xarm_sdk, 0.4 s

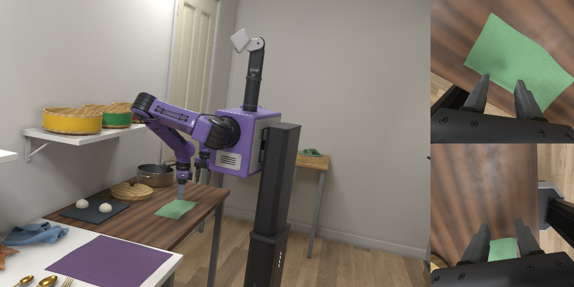R 338 -206 894, 0 0 -100, -99 -17 0, 44. L 314 44 883, 0 0 -100, 56 -83 0, 44. Base. Camera -567 1549 1457, 43 -88 -18, -88 -45 11
right.set_servo_cartesian([338.2, -206.0, 893.5, -179.9, 0.1, -80.1])
right.set_gripper_position(399)
left.set_servo_cartesian([314.5, 44.4, 883.0, -179.8, 0.2, 34.3])
left.set_gripper_position(398)
base.move(0.0, 0.0, 0.0)

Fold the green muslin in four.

right.set_servo_cartesian([370.1, -245.0, 903.8, -179.9, 0.0, -80.2])
left.set_servo_cartesian([337.9, 12.0, 857.4, -179.7, 0.1, 14.7])
